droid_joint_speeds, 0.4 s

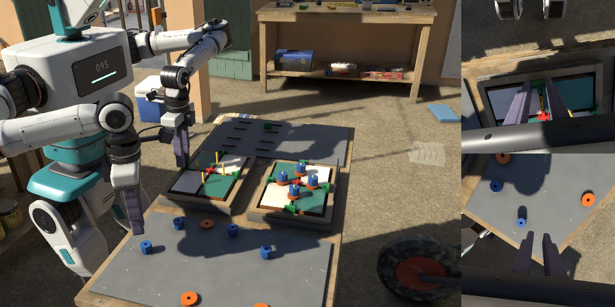R joints 94 57 -86 96 -87 97 2, 478 -321 126, 0 0 -100, 60 -80 0, 18. L joints 98 21 -100 112 95 -81 98, 362 35 68, -1 0 -100, -13 99 0, 27. Torso joints 368. Camera 969 -827 659, -40 78 -48, 90 44 -4

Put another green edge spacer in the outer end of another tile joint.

[0.00, 0.00, 0.00, 0.00, 0.00, 0.00, 0.00, 0.86, 0.00, -0.01, -0.02, 0.00, -0.02, 0.00, 0.01, 0.99, 0.000]
